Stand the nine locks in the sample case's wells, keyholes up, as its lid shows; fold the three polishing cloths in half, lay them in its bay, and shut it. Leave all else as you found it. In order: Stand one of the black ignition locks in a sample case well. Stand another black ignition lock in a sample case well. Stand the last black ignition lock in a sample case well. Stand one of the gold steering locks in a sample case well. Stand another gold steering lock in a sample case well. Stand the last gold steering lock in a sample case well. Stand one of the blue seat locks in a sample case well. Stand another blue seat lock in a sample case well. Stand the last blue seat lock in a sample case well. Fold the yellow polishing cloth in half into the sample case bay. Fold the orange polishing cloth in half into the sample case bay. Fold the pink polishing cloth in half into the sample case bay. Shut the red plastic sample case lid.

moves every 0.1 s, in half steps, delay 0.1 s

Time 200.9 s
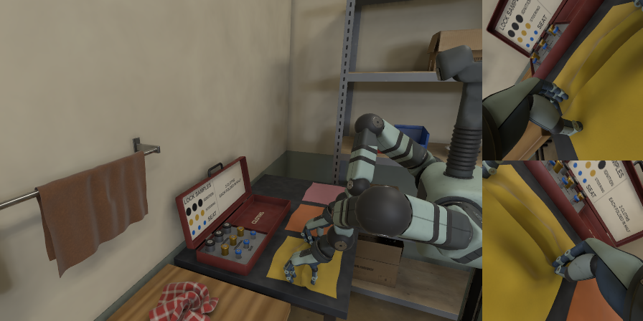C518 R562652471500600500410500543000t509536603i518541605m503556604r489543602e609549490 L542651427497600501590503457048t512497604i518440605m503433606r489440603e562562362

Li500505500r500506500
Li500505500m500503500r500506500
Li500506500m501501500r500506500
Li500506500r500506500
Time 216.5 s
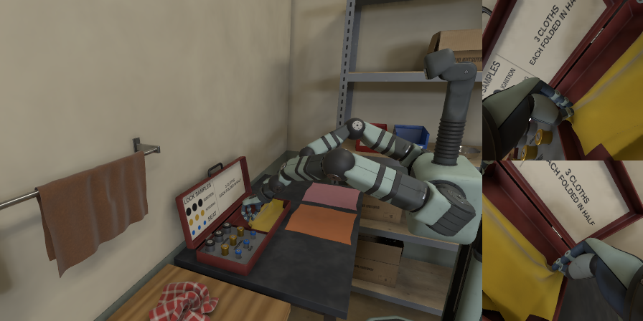C518 R528640545491599505410490543000t507544601i517535603m503557604r489543602e617561538 L507640501491599504590510457000t511471604i517462604m504456604r489461603e568565435

R500502500 L498502500
R498504502500500502500 L496504501
R495508503 L491506505
R493510507502500502500 L489510506500500502500
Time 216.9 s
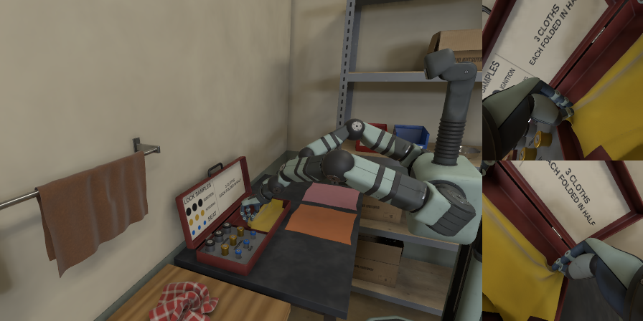C518 R527641545490599504410489543000t507544601i517535603m503557604r489543602e617562538 L506641502490599505590511457000t511471604i517462604m504456604r489461603e567565435

R489512506 L485512506501500504500
R489512506501500504500 L483512505
R489514504501500504500 L485514506502500502500
R489514506 L485514507502500502500
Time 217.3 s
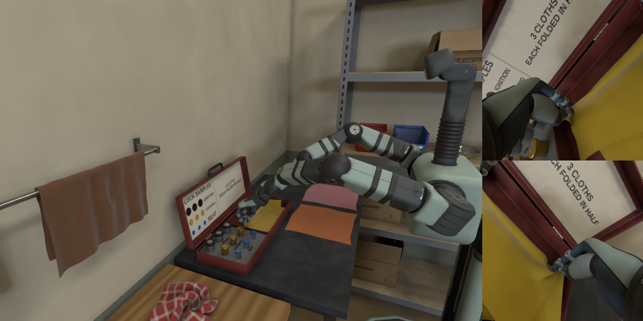C518 R524644546488599506411487543000t507544601i517535603m503557604r489543602e615565538 L502644504488599505589513457000t512471604i517462604m504456604r489461603e567569438

R491512507502500502500 L485512507501500504500
R493510505 L489510506
R493508505502500502500 L491506505
R497506504 L493504503502500502500
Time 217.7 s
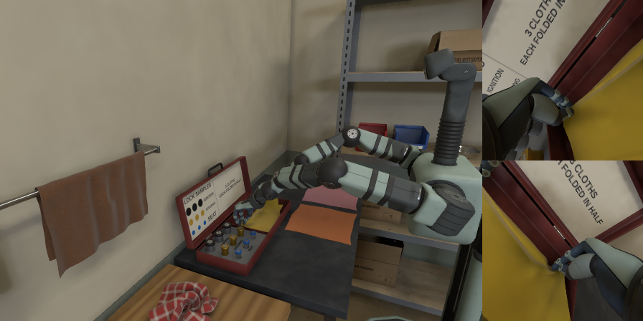C518 R522647548487599506411485543000t507544601i517535603m503557604r489543602e613569537 L498647505486599506589515457000t512471604i517462604m504456604r489461603e566573440

R500502502500500502500 L496502501
hold
hold
hold
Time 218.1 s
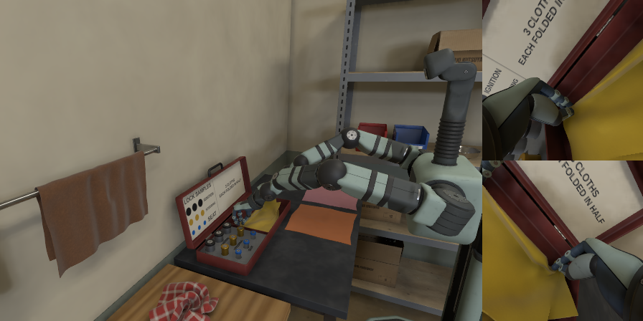C518 R521648548486599506411484543000t507544601i517535603m503557604r489543602e613570537 L497648506486599507589516457000t512471604i517462604m504456604r489461603e566574441

hold
Rt507507497i499496498r500502501 Lt504480491i499511494m499503498r500498500
Rt506493502i501510503m500499500r500509501 Lt502493497i500497500m499494500r499491501
Rt505480504i501520503m500501501r500513501 Lt501505500i500483501m499487501r500483500
Rt505477504i501523503r501510500 Lt501509501m500486501r499483499
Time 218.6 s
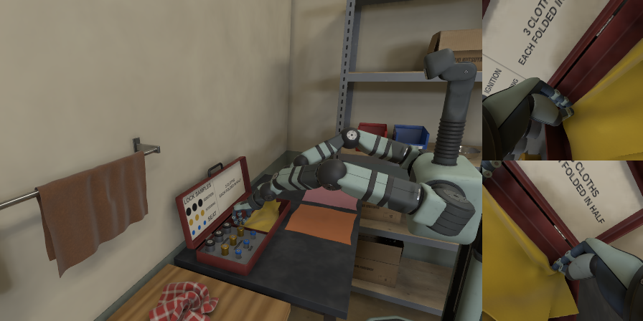C518 R521648548486599506411484543000t507543601i516536603m503557604r489545602e613570537 L497648506486599507589516457000t511471603i517461604m503455604r489459603e566574441

Rt507474504i501526503r500508500 Lt501512502i500481500m500489501r501487500
Rt507481502i500517500r500505500 Lt500507501i500490500m500495500r501494500
Rt502494501i500505500 Li500496500m500499500
Rt500501500i500499500
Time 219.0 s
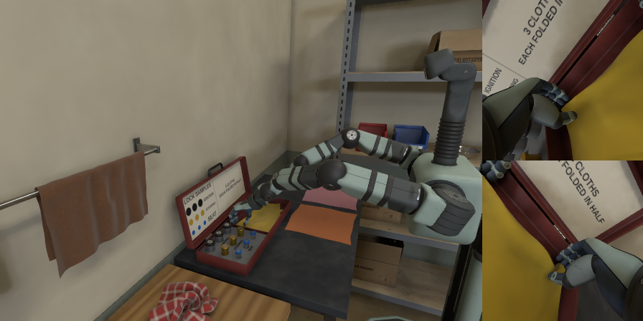C518 R521648548486599507411484543028t513519605i518560605m503558605r490557602e613570537 L497648506485599507589516458026t513480604i517441605m503441605r489442603e566574441

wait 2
Ri500499500
Rt499501500
hold
L505500497
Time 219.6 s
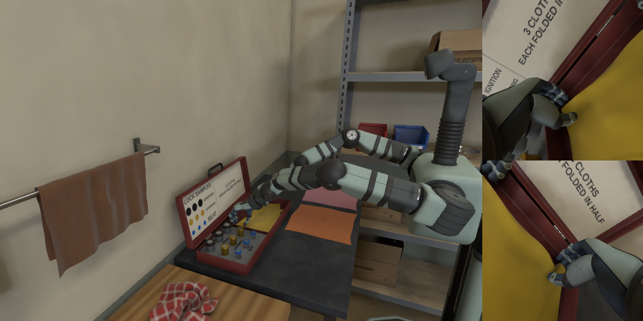C518 R521648548486599507411484543027t513520605i518559605m503558605r489559603e613570537 L497648506485599507589516457026t512480604i517441605m503442605r490441603e566574441

hold
L502498498
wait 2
R502494500 L502494498
R502490500 L502490498
